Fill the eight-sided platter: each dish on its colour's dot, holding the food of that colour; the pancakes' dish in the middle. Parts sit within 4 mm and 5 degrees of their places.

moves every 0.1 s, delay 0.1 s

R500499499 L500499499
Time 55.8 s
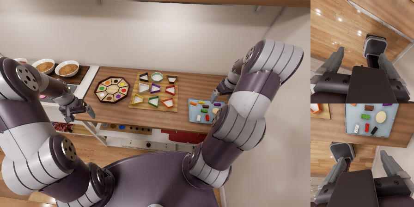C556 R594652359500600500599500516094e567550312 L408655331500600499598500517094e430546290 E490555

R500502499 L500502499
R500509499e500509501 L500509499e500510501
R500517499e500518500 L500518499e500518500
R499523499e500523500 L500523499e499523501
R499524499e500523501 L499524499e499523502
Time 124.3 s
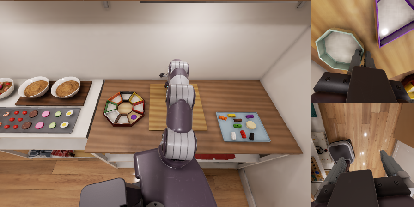C556 R633651146500600500521500402094e586550170 L530706413500600500430500429002e527603361 E578556

hold
L499499499
L499493499
L499485499
L500474499
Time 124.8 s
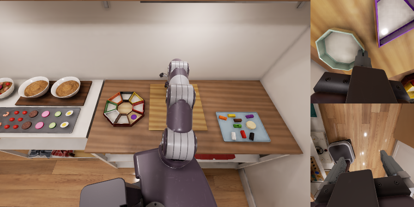C556 R633651146500600500521500402094e586550170 L530705413500600500430500429002e527602361 E578556

L498469498500499500500
L491475494500495500500
L481485489500489499500
L469491482500482499500
L458493476500476500500
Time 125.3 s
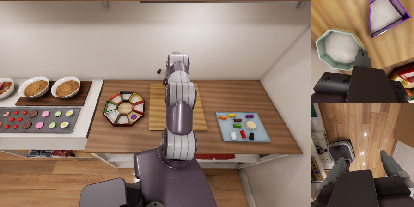C556 R633652146500600500521500402094e585550170 L526694411500600500436500423002e524591358 E578556

L449495471500471500500
L444496468500468500500
L442497466499466500500
L442498466499466500500
L443500466499467500500
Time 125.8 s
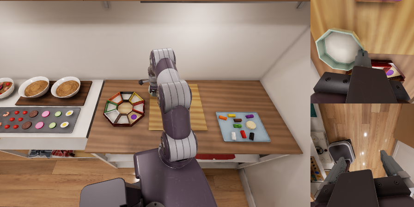C556 R633651146500600500521500402094e586550170 L497692394501600500491500400002e508581352 E578556

L442501466499467501500
L442501467500467501500
L443501467500467501500
L448503469499470500500
L455504474499474500500
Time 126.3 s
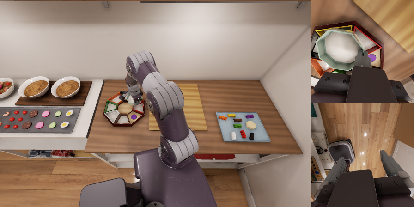C556 R633651146500600500521500402094e586550170 L467693376501600500550500414002e489578343 E578556

L467507481500481501500
L479508488500487501500
L490506494
L497501498500498501500
hold
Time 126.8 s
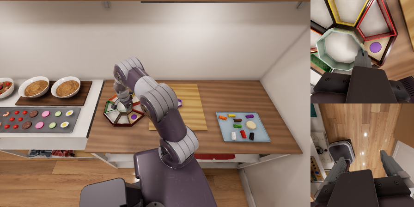C556 R633651146500600500521500402094e586550170 L455696369501600500571499430002e479582338 E578556

hold
L500499500
hold
hold
L501499500
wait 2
L500499500
hold
L500503500
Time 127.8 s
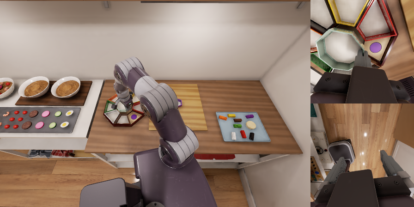C556 R633651146500600500521500402094e586550170 L455696369500600500571500430002e479582338 E578556

L501509501
L501515501
L500517501501500501500
L500516500
L501512500
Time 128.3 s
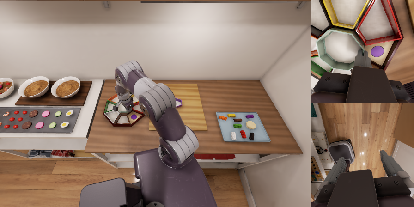C556 R633651146500600500521500402094e586550170 L455703369500600500571500430002e478587340 E578556

L500507500
L500504499
L500502499500500500516
hold
hold
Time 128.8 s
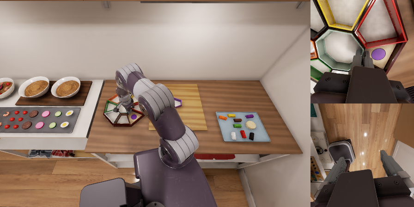C556 R633652146500600500521500402094e586550170 L455707369500600500571500430018e477590341 E578556

hold
L501495500
L501489500
L500482499
L500478499
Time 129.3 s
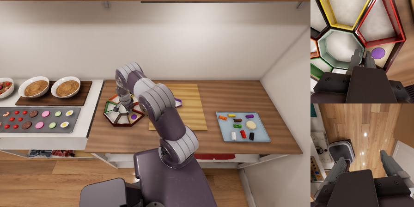C556 R633651146500600500521500402094e586550170 L455704369500600500571500430018e478589340 E578556

L505477501500499500500
L514481502500496500500
L525485505500493500500
L536488509500489499500
L546491511500487499500
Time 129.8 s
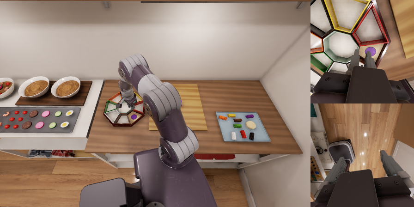C556 R633651146500600500521500402094e586550170 L463694371500600501576501436018e483579339 E578556

L553494512500485499500
L557497513500483499500
L557498514500483499500
L557499514500483499500
L558500513500483499500
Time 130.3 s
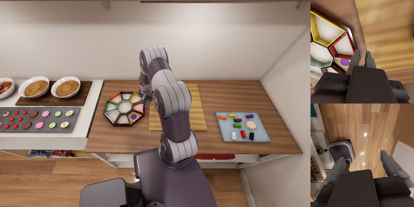C556 R633651146500600500521500402094e586550170 L488692378499600500591501458018e500574344 E578556

L558501513500484499500
L558502513500484499500
L555503512500484499500
L549503511501486498500
L539505509501489498500
